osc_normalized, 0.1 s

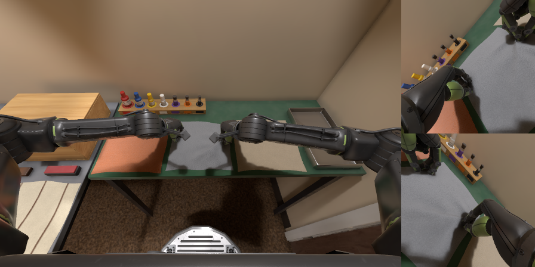R 468 -99 14, 0 0 -100, 97 26 0, 0, tips 13 45 123, 23 47 125, 6 56 124, -10 43 56, -22 41 51. L 476 101 15, -1 0 -100, -95 30 1, 4, tips 16 -48 124, 24 -77 125, 6 -57 125, -10 -40 66, -22 -39 59. Base. Head 0 52. Camera 97 0 544, 62 0 -79, 0 -100 0

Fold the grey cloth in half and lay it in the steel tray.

[0.000, 0.000, 0.000, 0.000, 0.000, 0.000, 1.00, 0.000, 0.000, 0.000, 0.000, 0.000, 0.000, 0.000, 0.000, 0.000, 0.000, 0.000, 0.000, 0.000, 0.000, 0.000, 0.000, 0.000, 0.000, 0.000, 0.000, 0.000, 1.00, 0.005, -0.045, -0.019, 0.000, 0.000, 0.000, 0.000, 0.018, -0.007, 0.002, 0.001, -0.008, 0.000, 0.000, 0.000, 0.000, 0.000, 0.000, 0.000, 0.000]
